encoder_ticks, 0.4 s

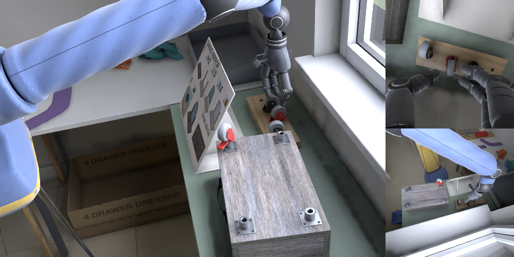R joints 104 11 -122 69 -67 24 64, 935 -48 900, -2 0 -100, 9 100 0, 43, tips 0 -33 177, 15 32 178, -15 32 178. Torso joints 669. Camera 279 -1084 1657, 26 78 -57, 90 -41 -14
3237,2173,656,2838,1282,2322,2778,43,0,-33,177,15,32,178,-15,32,178,669

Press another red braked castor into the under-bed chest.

3226,2174,659,2836,1290,2304,2792,42,0,-33,177,15,32,178,-15,32,178,669
